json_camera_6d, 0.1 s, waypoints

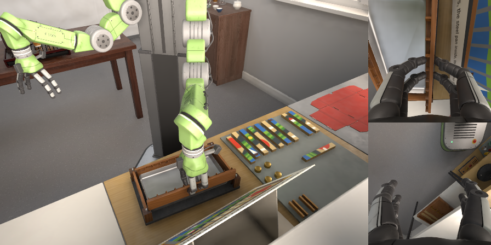R -581 -128 989, 3 79 61, 96 14 -24, 126, tips 18 -74 147, 18 74 147, -18 74 147, -18 -74 147. L 28 196 770, 3 78 62, 39 56 -73, 10, tips 18 13 146, 18 -13 145, -18 -14 145, -18 13 146. Base. Camera 721, -3 -79 -61
{"right": {"position": [-0.581, -0.128, 0.989], "rotation": [0.277, -0.597, 0.753, 0.960, 0.145, -0.239], "gripper": 0.126, "thumb": [0.018, -0.074, 0.147], "index": [0.018, 0.074, 0.147], "middle": [-0.018, 0.074, 0.147], "ring": [-0.018, -0.074, 0.147]}, "left": {"position": [0.028, 0.196, 0.770], "rotation": [0.919, -0.262, 0.294, 0.393, 0.562, -0.728], "gripper": 0.010, "thumb": [0.018, 0.013, 0.146], "index": [0.018, -0.013, 0.145], "middle": [-0.018, -0.014, 0.145], "ring": [-0.018, 0.013, 0.146]}, "base": [0.000, 0.000, 0.000]}

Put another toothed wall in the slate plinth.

{"right": {"position": [-0.581, -0.128, 0.988], "rotation": [0.277, -0.597, 0.753, 0.960, 0.145, -0.239], "gripper": 0.126, "thumb": [0.018, -0.074, 0.147], "index": [0.018, 0.074, 0.147], "middle": [-0.018, 0.074, 0.147], "ring": [-0.018, -0.074, 0.147]}, "left": {"position": [0.028, 0.196, 0.770], "rotation": [0.919, -0.263, 0.292, 0.392, 0.551, -0.737], "gripper": 0.000, "thumb": [0.018, -0.001, 0.139], "index": [0.018, 0.008, 0.135], "middle": [-0.018, 0.008, 0.135], "ring": [-0.018, -0.009, 0.136]}, "base": [0.000, 0.001, 0.000]}
